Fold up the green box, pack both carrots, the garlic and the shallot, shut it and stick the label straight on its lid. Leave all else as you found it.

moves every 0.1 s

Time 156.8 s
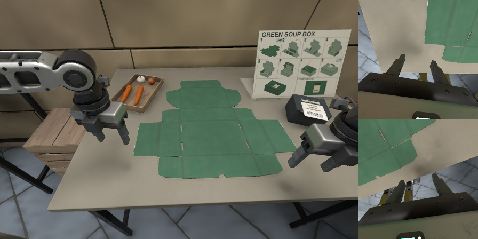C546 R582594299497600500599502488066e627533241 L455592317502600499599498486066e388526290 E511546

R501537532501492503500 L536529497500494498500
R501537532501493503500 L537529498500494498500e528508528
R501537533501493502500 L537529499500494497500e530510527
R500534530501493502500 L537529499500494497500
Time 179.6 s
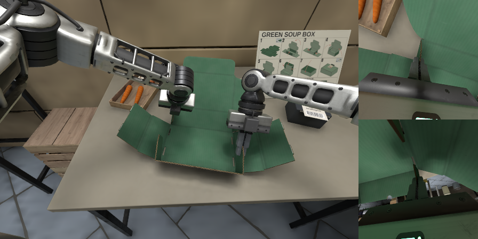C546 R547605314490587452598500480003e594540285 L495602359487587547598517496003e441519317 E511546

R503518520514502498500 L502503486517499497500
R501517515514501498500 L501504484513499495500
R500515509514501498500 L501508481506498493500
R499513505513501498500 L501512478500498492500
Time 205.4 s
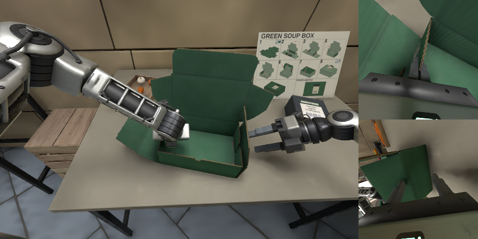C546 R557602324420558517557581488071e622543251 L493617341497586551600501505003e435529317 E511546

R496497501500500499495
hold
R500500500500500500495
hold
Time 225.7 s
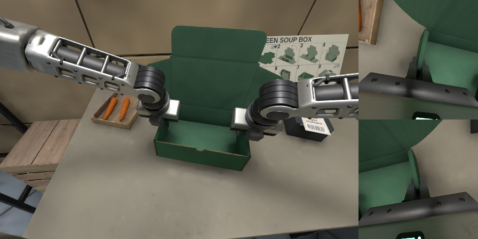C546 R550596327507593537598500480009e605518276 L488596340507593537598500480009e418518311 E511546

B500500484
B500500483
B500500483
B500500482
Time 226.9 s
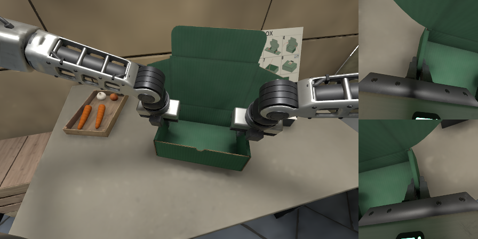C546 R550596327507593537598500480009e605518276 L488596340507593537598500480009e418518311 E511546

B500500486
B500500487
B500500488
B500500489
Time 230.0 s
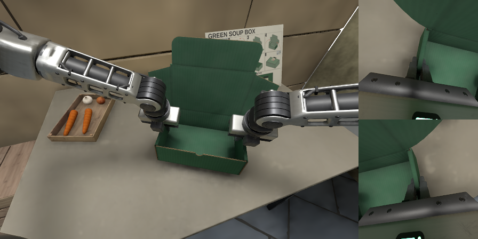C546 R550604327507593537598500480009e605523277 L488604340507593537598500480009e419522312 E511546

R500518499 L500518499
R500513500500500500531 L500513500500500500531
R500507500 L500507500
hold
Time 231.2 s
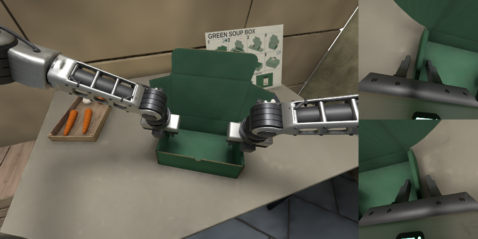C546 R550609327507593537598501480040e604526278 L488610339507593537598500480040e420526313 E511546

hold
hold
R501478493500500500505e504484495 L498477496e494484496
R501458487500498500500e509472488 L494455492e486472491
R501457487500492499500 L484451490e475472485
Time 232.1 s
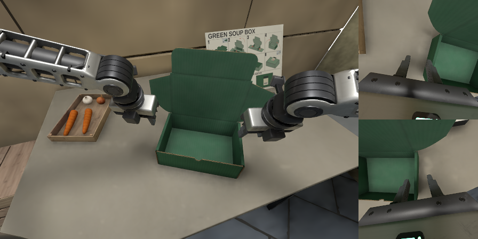C546 R552588321498593537600500507045e613513266 L470590336506594534599499484045e401516300 E511546

R514478496499481499500 L448507515493492500500e470509475
R516479497499481499500 L449509521492492500500e477508479
R518480497499481499500 L450509523492492500500
R519480497499480499500 L451509523493491501500
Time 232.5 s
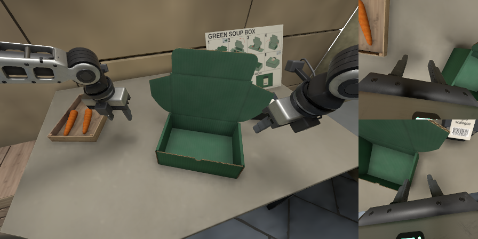C546 R559578319488593534594499534045e619512255 L448594344504597523600497496053e390520291 E511546

R519480497499480499500 L451509522493491501500
R519481498499481499500 L451509523493492500500
R518481498499481499500 L450509523493492500500e501503502
R518481498499481499500 L451508523493492501500
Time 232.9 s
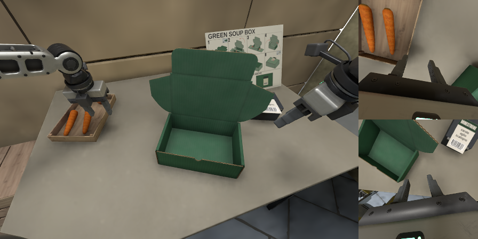C546 R567570318480594528580499560045e623513246 L426598354501599512600498509053e388522289 E511546

R518480499499480499500 L451507523493492501500
R516481505499480499500 L451509523492492500500
R513483512500481499500 L454509521493492500500
R506489520499481499500 L472505513
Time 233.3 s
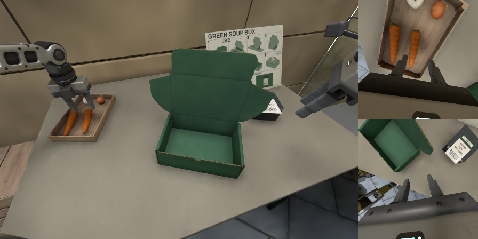C546 R574561320474594521559499580045e624513246 L406601363501600501598499521053e393526295 E511546

R500495525499481499500 L490501505499498501500
R496499527500481499500e484494530
R494501527500481499500
R493501529500482499500
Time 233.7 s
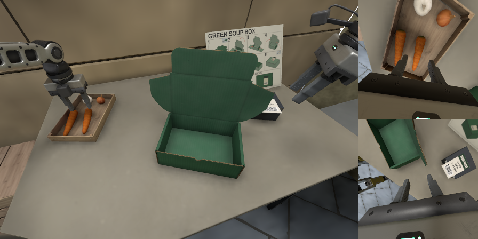C546 R573560331470595511534500594045e617511259 L403601364500600500597500522053e394526296 E511546

R493501528499485499500
R495501518500491500500
hold
R501500500
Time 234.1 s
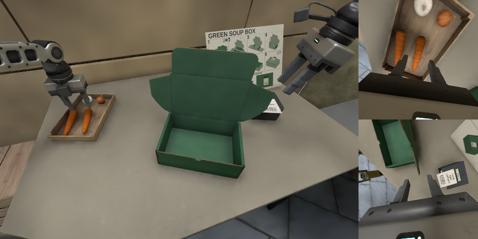C546 R571560339469595506520500598045e611512267 L403601364500600500597500522053e394526296 E511546

hold
L500503500
L500514500e502503501
L500525499e504507504
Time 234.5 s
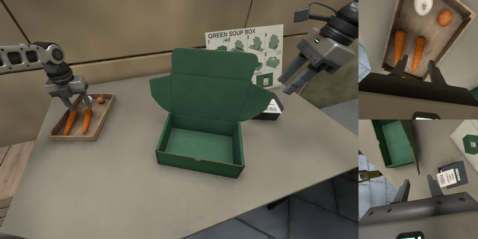C546 R571560339469595506520500598045e611512267 L403604364500600500597500522053e394527296 E511546

L500529499e505509505
L500527500
L500521500
L500516500
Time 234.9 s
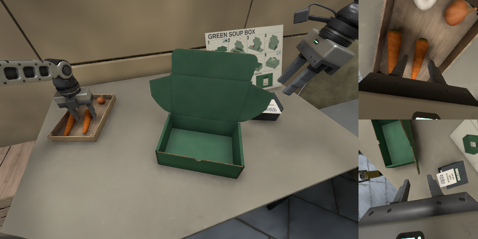C546 R571561339469595506520500598045e611512267 L403616364500600500597500523053e396532299 E511546

L500509500
hold
hold
L500500500500499500466
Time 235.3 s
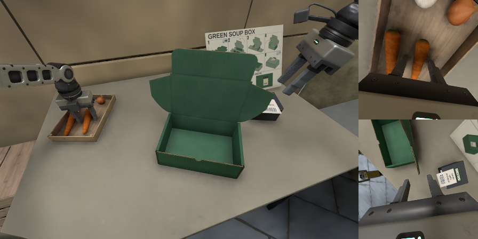C546 R571561339469595506520500598045e611512267 L403618364500600500597500522053e397533299 E511546

hold
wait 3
L500500500500500500494
hold
hold
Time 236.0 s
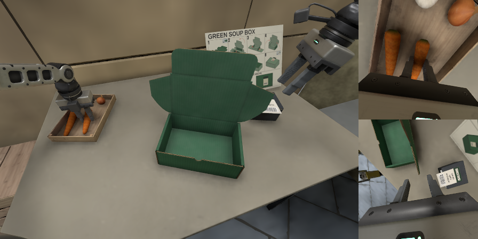C546 R571560339469595506520500598045e611512267 L403618364500600500597500523024e397533299 E511546

L500477500
L502454499
L511449494500493500500e488476486
L523460487500486500500e490477487
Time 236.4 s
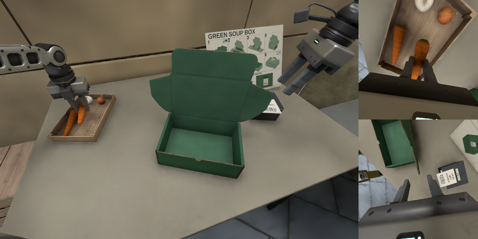C546 R571560339469595506520500598045e611512267 L407601362500600500595500530024e393526295 E511546

L535476480500483500500
L544489475499482499500
L547495472499481499500e495499494
L548495473500481500500e498501498
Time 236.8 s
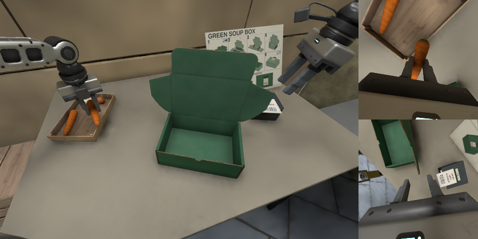C546 R571560339469595506520500598045e611512267 L425595351500600500584500555024e390521291 E511546

L548494473500481500500e502498502
L548494473500481499500e507495507
L548495473500481499500e510492509
L548495473500480499500
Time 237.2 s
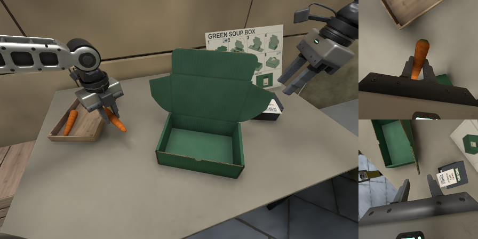C546 R571560339469595506520500598045e611512267 L446593340500600501565499576024e392519294 E511546

L548495474499480500500
L548495476499481500500
L550497479500481499500
L552499483500481499500e534491523
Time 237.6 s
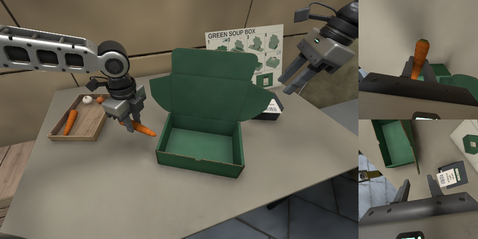C546 R571560339469595506520500598045e611512267 L468591330500600501541499591024e402517302 E511546

L554500487500481500500e542492525
L554500489500482500500e545495523
L554500489500488499500e546496519
L553499489500494499500e548498516
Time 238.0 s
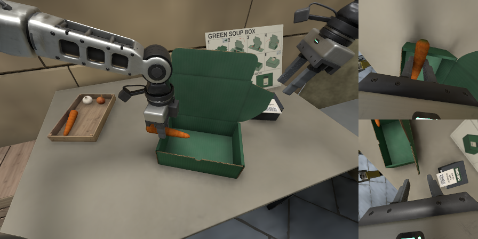C546 R571560339469595506520500598045e611512267 L491592324500600500521500598024e421514311 E511546

L553499489e550500513
L553500489e550500509
L552505490
L548513491
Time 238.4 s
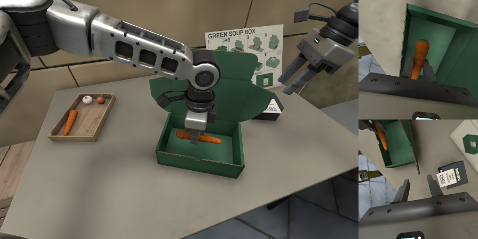C546 R571560339469595506520500598045e611512267 L514593320500600500520500598024e443514316 E511546

L531529494
L513543497
L502545500
L500539500e508521501
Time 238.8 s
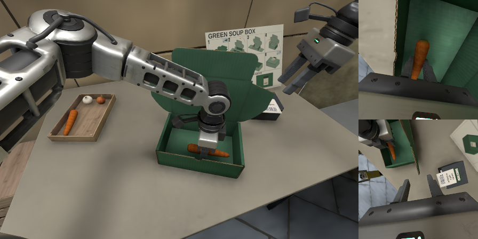C546 R571560339469595506520500598045e611512267 L520610319500600500520500598024e454525317 E511546

L500530500e506514500
L500521500
L499511501
hold
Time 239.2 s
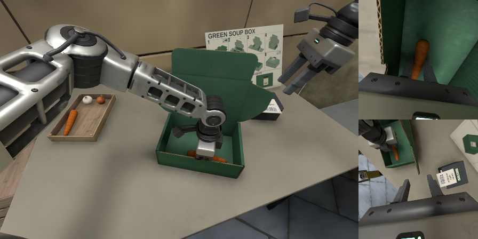C546 R571560339469595506520500598045e611512267 L520618319500600500520500598024e456530317 E511546

hold
hold
L500500500500500500510
L500500500500500500509
hold
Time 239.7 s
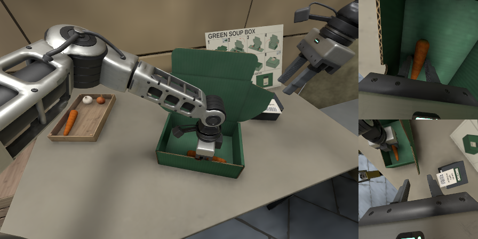C546 R571560339469595506520500598045e611512267 L520618319500600500520500598033e456530317 E511546

hold
L500487499
L500465500
L496450501
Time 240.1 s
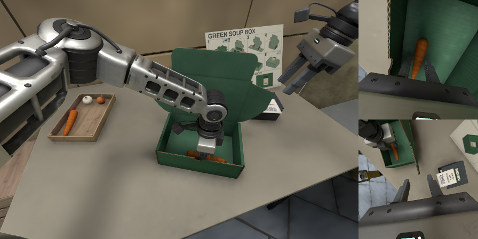C546 R571560339469595506520500598045e611512267 L520611319500600500520500598033e454526317 E511546

L489449502e481468498
L475461505e472473497
L459480508e458486497
L448494510499503500514e451494495
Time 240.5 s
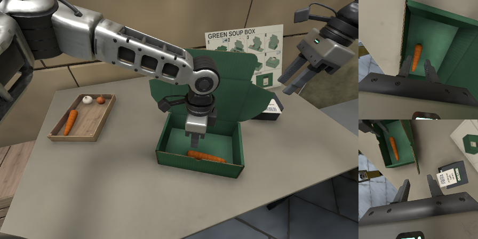C546 R571560339469595506520500598045e611512267 L509595321500600501520499598033e441516316 E511546

L445499511499508500500
L446500511500512501500
L446500511500514501500
L445500512500516501500
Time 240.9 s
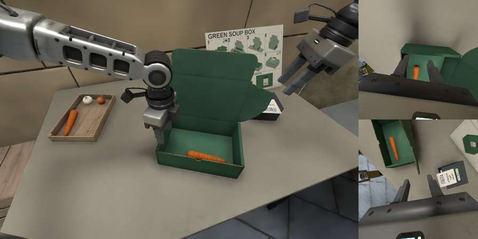C546 R571560339469595506520500598045e611512267 L486594326500600500536500593047e419516311 E511546

L445500512500517500500e456503478
L447501514500516500500e459503476
L448502517500516500500e464505476
L448504520500517501500e470507478
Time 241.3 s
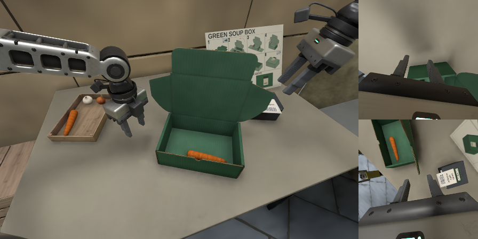C546 R571560339469595506520500598045e611512267 L462595332501600500557499582047e400518301 E511546

L449505521500517501500e474507479
L449505521500517501500e479507481
L449505522500517501500e483506483
L449505522500517500500
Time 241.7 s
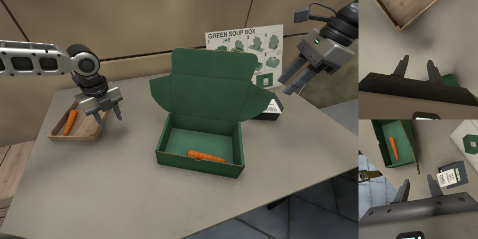C546 R571560339469595506520500598045e611512267 L440596341500600500576500565047e391520292 E511546

L450505522500517500500
L450505521500516501500
L449505522501516501500
L449505522501517500500e498503498
